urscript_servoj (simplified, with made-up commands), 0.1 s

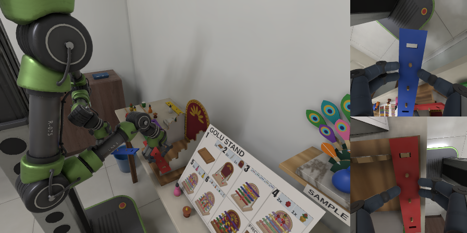R joints -22 -28 131 -15 -66 -157, 335 -145 68, 0 -1 -100, -100 -1 0, 32, tips 0 -23 128, 12 25 131, -12 25 131. L joints -93 -33 131 -39 -107 -51, 157 24 55, 13 -30 -94, 80 60 -8, 32, tips 0 25 129, 12 -24 130, -12 -24 130. Torso joints 637. Base. Camera 109 -738 666, 40 76 -51, 88 -47 -1
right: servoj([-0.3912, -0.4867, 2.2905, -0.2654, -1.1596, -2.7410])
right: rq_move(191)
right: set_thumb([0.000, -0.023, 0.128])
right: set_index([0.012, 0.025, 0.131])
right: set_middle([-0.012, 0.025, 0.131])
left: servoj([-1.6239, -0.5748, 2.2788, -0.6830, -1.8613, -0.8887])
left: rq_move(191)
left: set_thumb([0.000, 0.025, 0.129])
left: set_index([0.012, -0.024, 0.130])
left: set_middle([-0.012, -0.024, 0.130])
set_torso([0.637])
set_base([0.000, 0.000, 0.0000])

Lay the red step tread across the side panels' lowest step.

right: servoj([-0.3930, -0.4822, 2.3072, -0.2650, -1.1806, -2.7463])
right: rq_move(227)
right: set_thumb([0.000, -0.016, 0.124])
right: set_index([0.012, 0.019, 0.128])
right: set_middle([-0.012, 0.020, 0.129])
left: servoj([-1.6249, -0.5753, 2.2789, -0.6830, -1.8614, -0.8876])
left: rq_move(220)
left: set_thumb([0.000, 0.018, 0.126])
left: set_index([0.012, -0.020, 0.129])
left: set_middle([-0.012, -0.019, 0.128])
set_base([0.000, 0.000, -0.0001])
